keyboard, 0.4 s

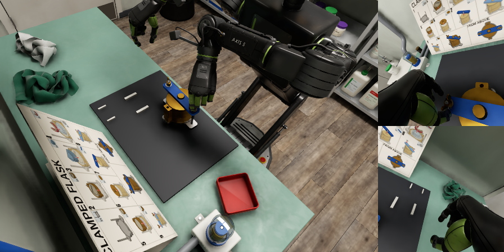R -113 522 706, 1 100 0, -91 1 -42, 17, tips 15 24 124, 16 69 125, 6 43 74, -10 41 66, -22 39 60. L 59 585 500, 1 100 0, 20 0 98, 17, tips 15 -25 124, 15 -69 126, 6 -43 74, -10 -40 66, -21 -39 60. Base. Camera 1618, 6 82 57, 100 -7 0

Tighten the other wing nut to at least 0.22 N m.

R> x1 L> f16 s2 x1
